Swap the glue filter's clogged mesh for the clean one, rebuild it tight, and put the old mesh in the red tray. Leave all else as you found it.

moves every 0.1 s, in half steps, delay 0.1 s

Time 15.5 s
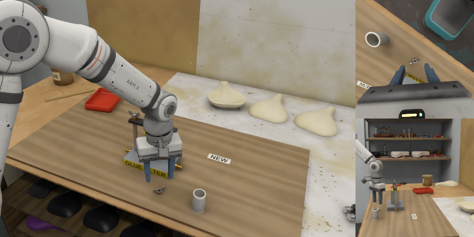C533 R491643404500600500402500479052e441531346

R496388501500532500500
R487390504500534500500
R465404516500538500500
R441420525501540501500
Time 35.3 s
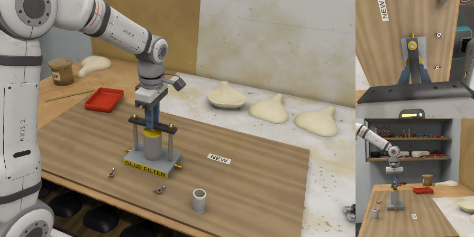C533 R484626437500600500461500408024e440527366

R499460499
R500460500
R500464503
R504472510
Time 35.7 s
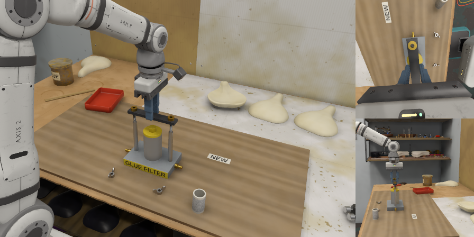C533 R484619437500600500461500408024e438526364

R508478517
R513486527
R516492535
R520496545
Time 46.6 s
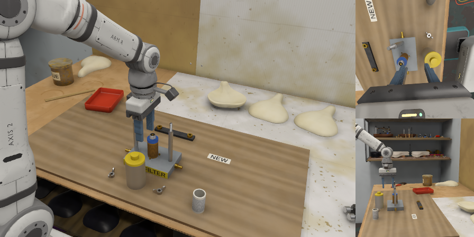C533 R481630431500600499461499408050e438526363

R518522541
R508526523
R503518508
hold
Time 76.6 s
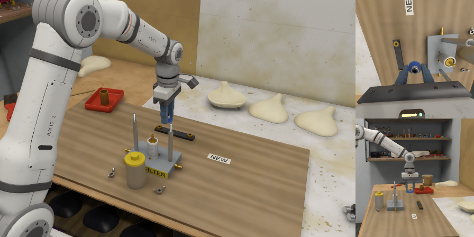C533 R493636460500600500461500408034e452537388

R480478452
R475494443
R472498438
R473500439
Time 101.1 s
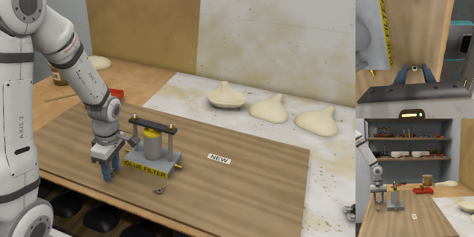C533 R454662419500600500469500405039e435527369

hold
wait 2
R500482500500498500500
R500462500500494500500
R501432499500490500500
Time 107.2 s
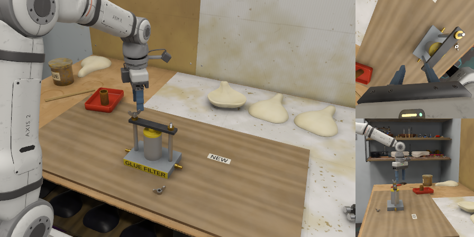C533 R472621452499600500532500405051e438528372

R462500459500488500500
R446500477500488500500
R445500504500490500500
R462500527500490500500
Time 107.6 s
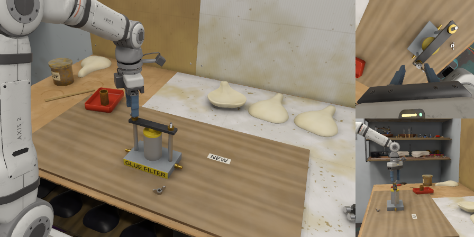C533 R467621446500600500539501408051e435526366

R486500542499490501500
R513502544499488501500
R540500537500488500500
R551500514501488499500
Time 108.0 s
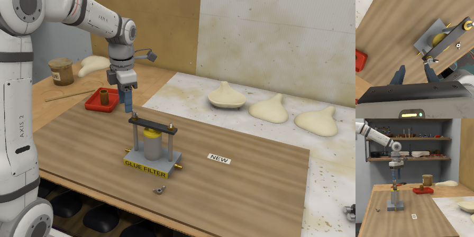C533 R462621452500600499546500411051e435527371

R547500487501490499500
R524500465500490500500
R499500451500488500500
R473500453500488500500
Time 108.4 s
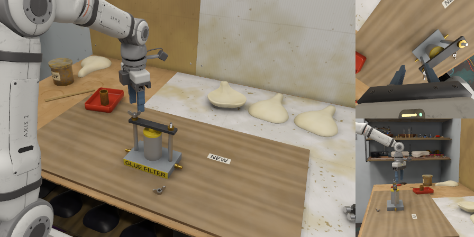C533 R471621450500600500553500415051e437527369

R452500466500488500500
R445500490500488500500
R453500515500490500500
R479500535500490500500
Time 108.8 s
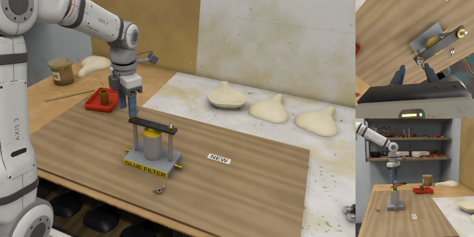C533 R462621445500600500560500420051e433526365

R506500548500490500500
R531500542500488500500
R547500524500488500500
R547500499500488500500
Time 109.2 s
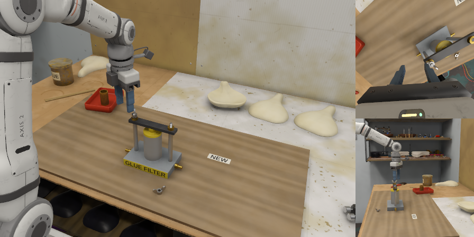C533 R463621452500600500565500424051e435527371

R534500472500488500500
R511500455500488500500
R487500445500490500500
R485504456500490500500
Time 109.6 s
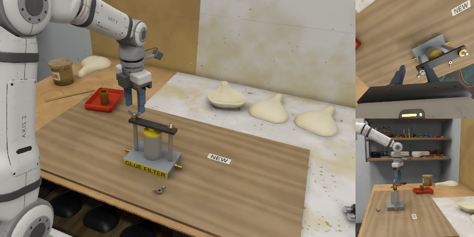C533 R469622447500600500572500431051e435526367

R504508476500488500500
R520512494500490500500
hold
hold
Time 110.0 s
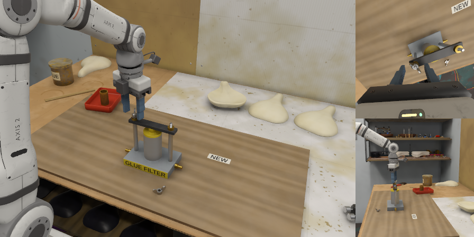C533 R470623443500600500577500436051e436526366

hold
hold
R500500500500500500460
R500500500500500500460
R500500500500500500460
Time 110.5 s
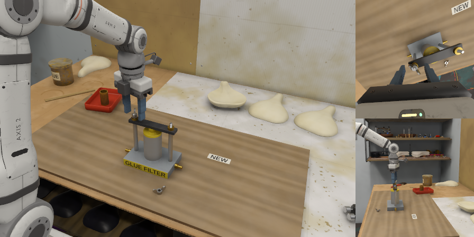C533 R470623443500600500577500436051e435526366

R500500500500500500460
R500498500500500500460
hold
hold
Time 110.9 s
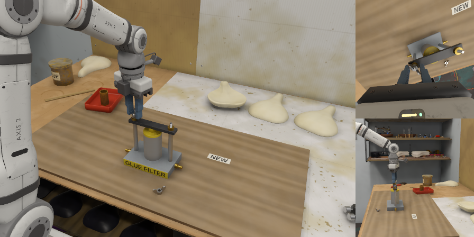C533 R470623443500600500577500436022e436526366

hold
hold
hold
R501500499500526500500
R501500499500568500500
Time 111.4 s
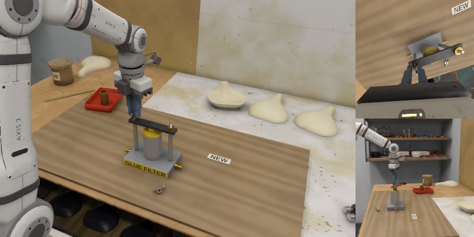C533 R470623443500600500576500435014e436526366

R501500499500602500500
R500500500500614500500
R500500500500616500500
R500500500500616500500
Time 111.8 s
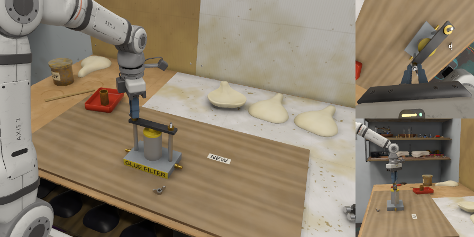C533 R470623443500600500526500404014e435526366

R500500500500610500500
R500500500501598501500
R500500500501588501500
R500500500500584500500
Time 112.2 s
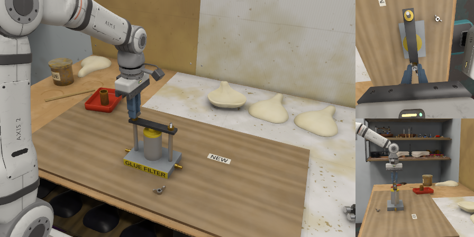C533 R470623443500600500445500416014e435526366

R501500501500584500500
R501500501500584500500
R501500501500582500500
R501500501500582500500
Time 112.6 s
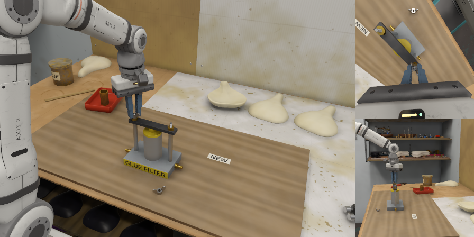C533 R470623443500600500408500461014e436526366

R501500501500584500500
R501500501500584500500
R501500501501584501500
R501500501501584501500
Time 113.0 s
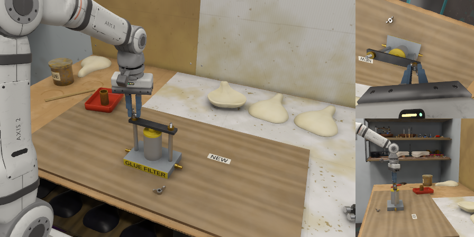C533 R470623443500600500401500512014e435526366

R501500501500584500500
R501500501500582500500
R501500501500582500500
R503500500500584500500
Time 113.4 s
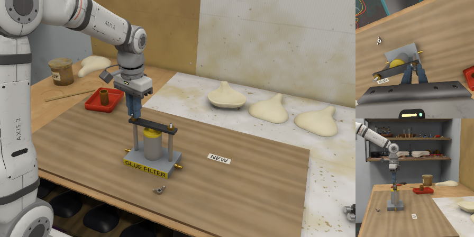C533 R470623443500600500429500571014e436526366

R503500500500584500500
R503500500500584500500
R500500500500496500500
hold
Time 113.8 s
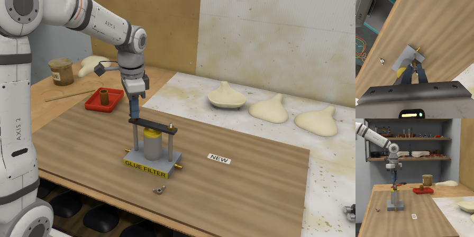C533 R470624443500600500473500596014e436526366

hold
hold
hold
R500500500500544500500
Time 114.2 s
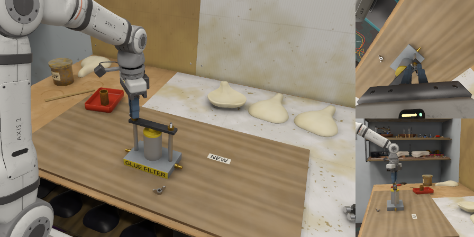C533 R470624443500600500458500591014e436526366

R500500500500582500500
R500500500500568500500
R500500500500530500500
hold
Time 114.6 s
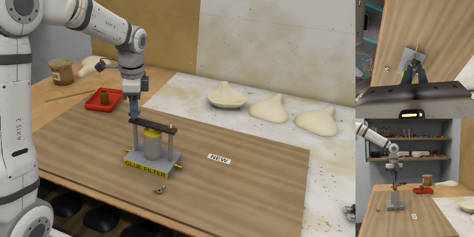C533 R470624443500600500495500600014e436526366

hold
R500500500500502500513
hold
hold
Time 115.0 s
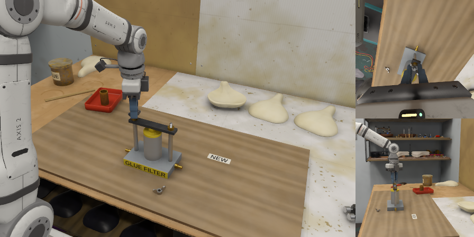C533 R470624443500600500496500600019e436526366

hold
R500496500
R500480500
R503464494500494500500
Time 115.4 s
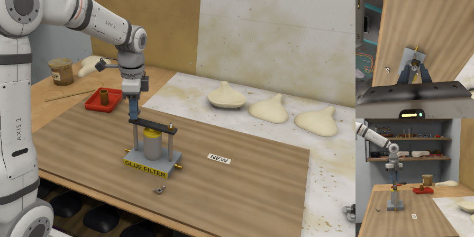C533 R470623443500600500497500600027e436526366

R516454470500474500500
R528454443500452500524
R541470417500442500500
R550488402500442500500
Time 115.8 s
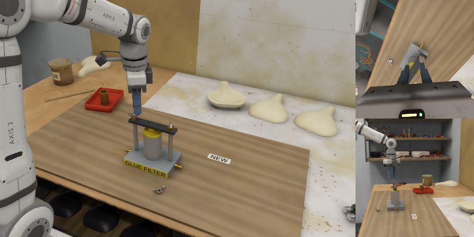C533 R474614436500600500474500597032e434525359

R555500397499442499500
R554502398499440499500
R551514401499436499500
R548532410499430499500
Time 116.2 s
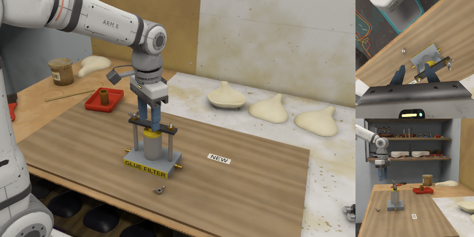C533 R486615413500600500432499574051e428523347

R535566436499420499500
R518594465499410499500
R509612486499408499500
R503614494499412499500
